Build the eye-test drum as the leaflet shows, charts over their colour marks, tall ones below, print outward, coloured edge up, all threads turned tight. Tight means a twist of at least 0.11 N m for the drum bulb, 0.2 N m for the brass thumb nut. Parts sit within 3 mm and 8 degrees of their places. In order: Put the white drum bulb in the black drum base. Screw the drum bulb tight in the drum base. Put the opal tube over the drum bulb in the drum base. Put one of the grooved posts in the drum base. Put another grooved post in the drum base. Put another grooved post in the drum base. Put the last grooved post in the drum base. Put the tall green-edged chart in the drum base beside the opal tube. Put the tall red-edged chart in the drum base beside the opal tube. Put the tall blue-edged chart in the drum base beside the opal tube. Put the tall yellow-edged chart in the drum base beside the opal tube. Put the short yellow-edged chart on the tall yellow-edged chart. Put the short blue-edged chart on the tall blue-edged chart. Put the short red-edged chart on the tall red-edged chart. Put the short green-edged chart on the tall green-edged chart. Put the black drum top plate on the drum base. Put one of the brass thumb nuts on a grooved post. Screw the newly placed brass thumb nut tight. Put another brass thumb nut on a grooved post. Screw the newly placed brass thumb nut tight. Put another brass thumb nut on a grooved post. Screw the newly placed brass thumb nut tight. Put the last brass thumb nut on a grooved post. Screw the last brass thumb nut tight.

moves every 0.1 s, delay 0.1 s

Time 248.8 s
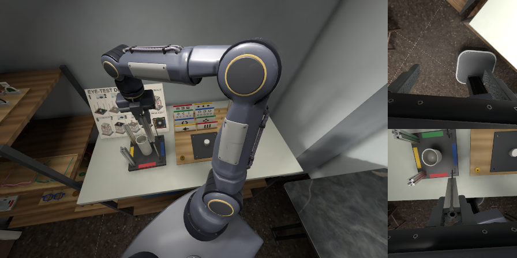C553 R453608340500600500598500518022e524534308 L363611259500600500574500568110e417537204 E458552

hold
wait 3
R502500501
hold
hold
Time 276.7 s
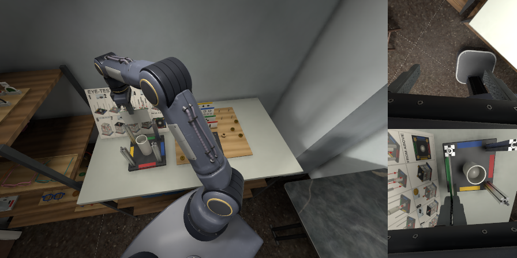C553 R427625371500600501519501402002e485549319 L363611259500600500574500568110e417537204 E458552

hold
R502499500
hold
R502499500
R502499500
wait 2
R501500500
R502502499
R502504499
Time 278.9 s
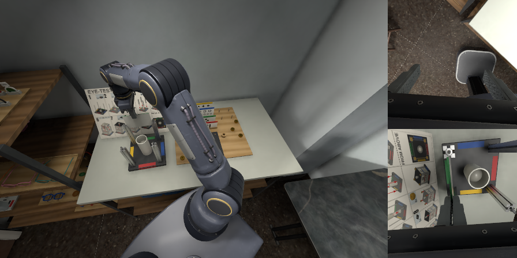C553 R428634371500600501519501402002e484550321 L363611259500600500574500568110e417537204 E458552

R501541499e492512511
R501542499
R501544499
R501542500
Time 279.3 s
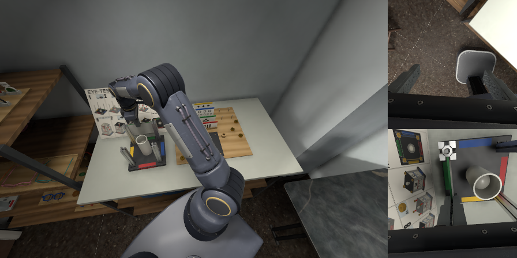C553 R428651371500600501519501402002e481555324 L363611259500600500574500568110e417537204 E458552

R501537500
R501530499
R501520499
R501512500
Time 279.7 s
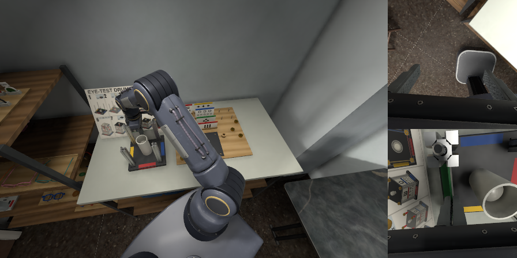C553 R428666371500600501519501402002e476561327 L363611259500600500574500568110e417537204 E458552

hold
R502501500
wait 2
R501499500
hold
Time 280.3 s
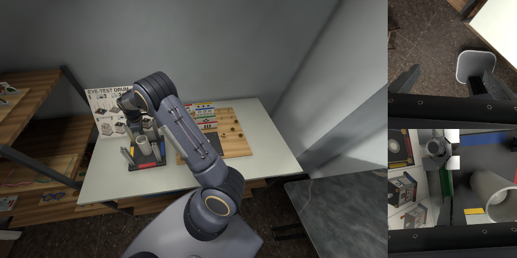C553 R427667371500600501519501402002e475563328 L363611259500600500574500568110e417537204 E458552

hold
hold
R501500500500500500524
hold
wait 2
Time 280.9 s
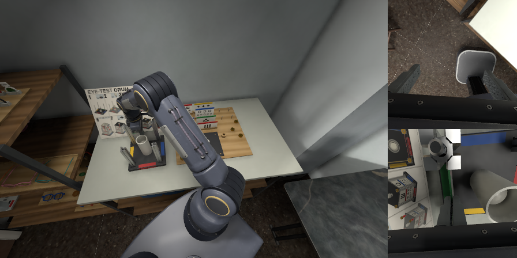C553 R427667371500600500519500402007e475563328 L363611259500600500574500568110e417537204 E458552

R501499499
hold
R501493499
R501481499
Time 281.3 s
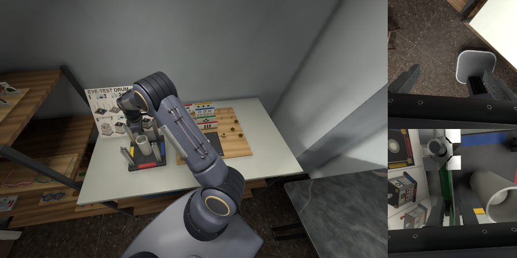C553 R427668371500600500519500402026e475563328 L363611259500600500574500568110e417537204 E458552

R502466499
R502454500
R504451503500498500500
R508457508500493500500
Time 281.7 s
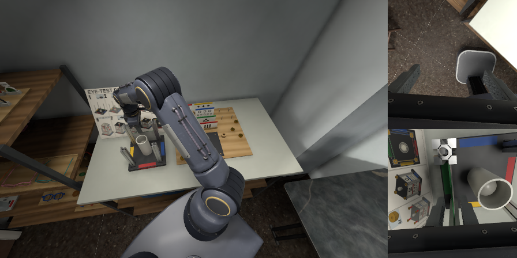C553 R428655371500600500519501402026e479557325 L363611259500600500574500568110e417537204 E458552

R515469515500484500500
R523479523500472500500
R528488527500462499500
R530494529500456499500
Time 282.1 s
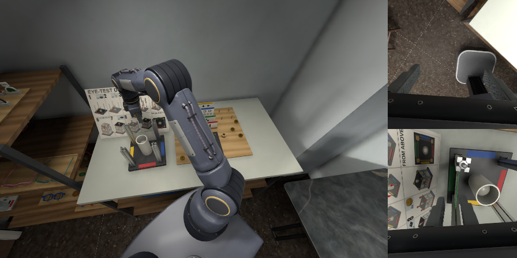C553 R433642377499600500540501408026e486553326 L363611259501600500574500568110e417537204 E458552

R529500528500454500500
R528503528500453500500
R528505527500453500500
R528507527500452500500
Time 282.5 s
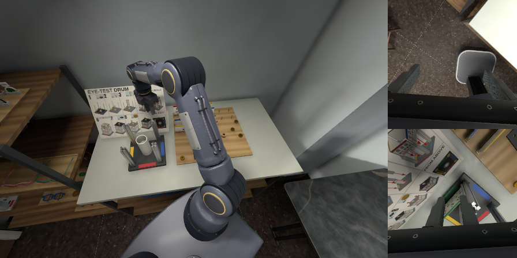C553 R444641389500600500587500450026e494555334 L363611259500600500574500568110e417537204 E458552

R528508527500452500500
R528509527500452500500
R528509527500452500500
R527510527501452500500
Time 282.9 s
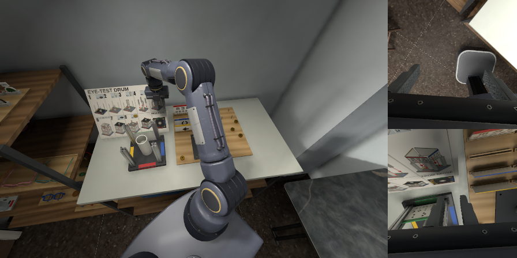C553 R455644400500600500599500516026e502559342 L363611259500600500574500568110e417537204 E458552

R526509526501453500500
R527509526501452500500
R527510526500452500500
R527510526500453500500
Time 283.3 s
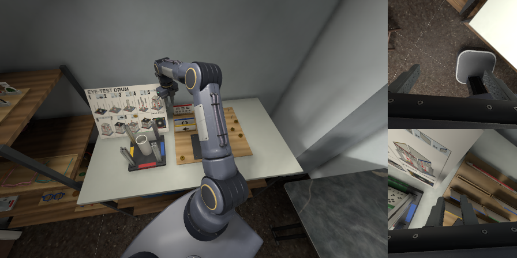C553 R466648411500600500566500575026e508566349 L363611259500600500574500568110e417537204 E458552

R528512528501453500500
R530515530501456500500
R529519528501464500500
R522523521500477500500
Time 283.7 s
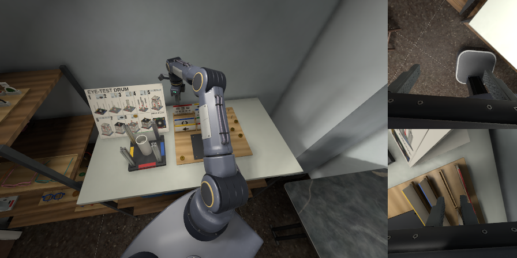C553 R477654423500600500508500600026e513576356 L363611259500600500574500568110e417537204 E458552

R513521512501489500500
R505512504
R502502500
R501498499500500500500
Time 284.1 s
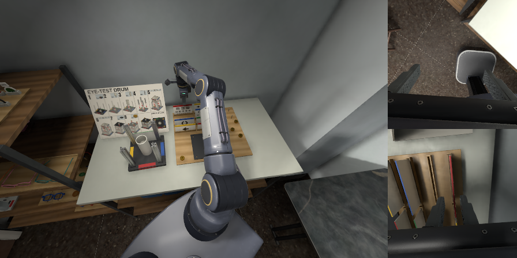C553 R484662429500600500486500599026e514584359 L363611259500600500574500568110e417537203 E458552

hold
R500499499
R500503499
R500511499
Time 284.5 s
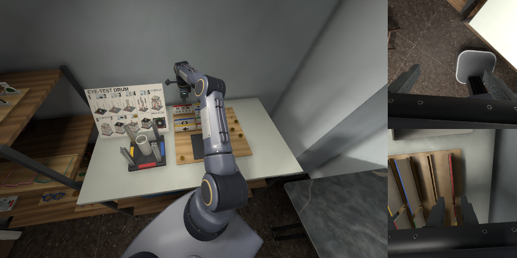C553 R484662429500600500486500599026e514584359 L363611259500600500574500568110e417537204 E458552

R500517498
R500518498
R501515499500500500474
R501510499
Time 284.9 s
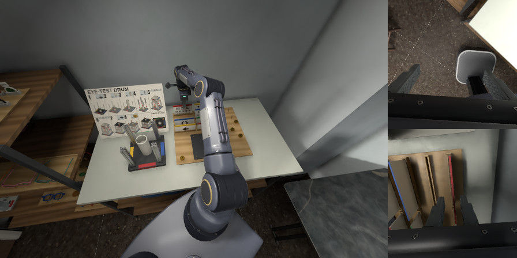C553 R484667429500600500486500599026e514586360 L363611259500600500574500568110e417537204 E458552

hold
R500500499
hold
hold
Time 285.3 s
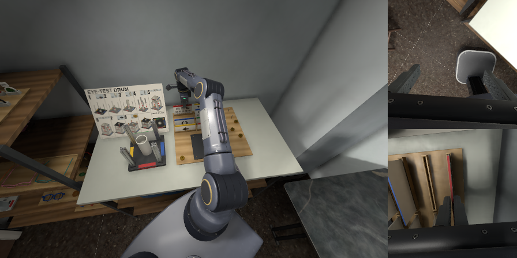C553 R484670429500600500486500599003e514588361 L363611259500600500574500568110e417537204 E458552

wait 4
R499499498
hold
hold
hold
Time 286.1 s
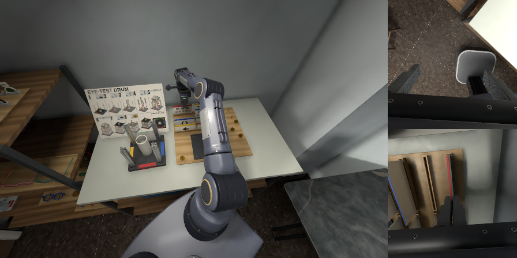C553 R484670429500600500486500599002e514588361 L363611259500600500574500568110e417537204 E458552

R500485499
R500470499
R500454499501500500500
R501447499
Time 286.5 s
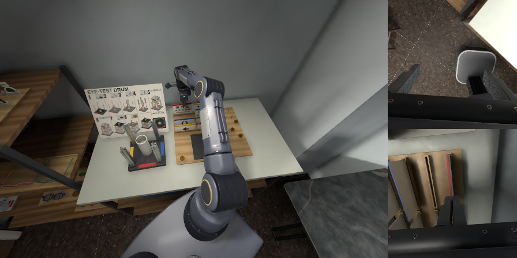C553 R483665429500600500486500599002e514585360 L363611259500600500574500568110e417537203 E458552

R501442499
R500441498
R500446497
R498451494
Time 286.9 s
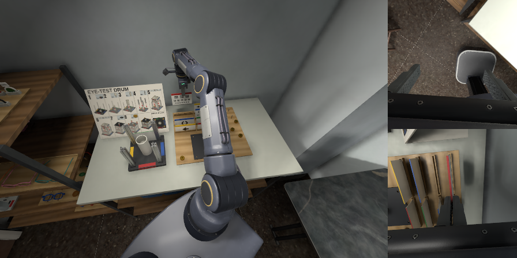C553 R483642429500600500486500599002e514577356 L363611259500600500574500568110e417537204 E458552

R494457485
R488462474
R483469463e509466479
R479476455499499500500
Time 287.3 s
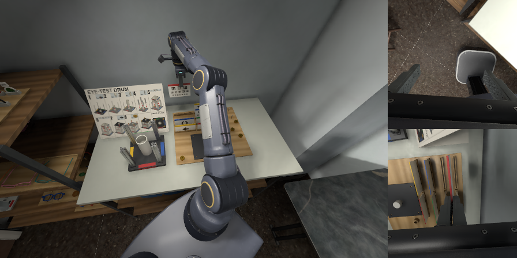C553 R481625424500600500486500599002e513569352 L363611259500600500574500568110e417537203 E458552

R477482451
R475486448
R475490447500499500500
R475493447
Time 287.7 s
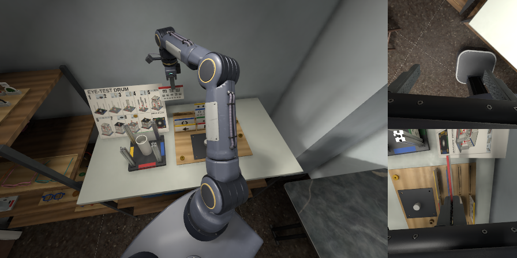C553 R472617405500600500485500599002e517555341 L363611259500600500574500568110e417537204 E458552

R475495447
R476497449499499501500
R475497449
R475497447
